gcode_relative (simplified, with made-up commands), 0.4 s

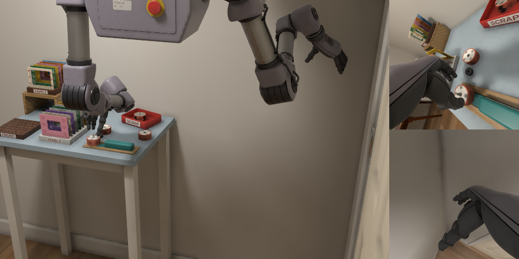R 535 -443 341, 46 15 -87, 13 -99 -10, 96, tips 15 -12 123, 26 105 124, 5 106 125, -16 106 122, -40 102 103. L 322 371 60, -21 19 -96, -65 -76 0, 54, tips 15 -13 124, 24 -82 126, 5 -82 126, -11 -40 66, -27 -38 59. Base. Camera -1211 -495 816, 88 27 -40, 29 -96 1

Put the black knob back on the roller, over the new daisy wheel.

T2 G91 G1 X34.5 Y5.6 Z-7.5 A-6.3 B-8.3 C25.7 S44.2
T2 M100 (thumb) 0.0 -3.2 0.0
T2 M100 (index) -0.3 5.6 0.0
T2 M100 (middle) 0.0 5.6 0.1
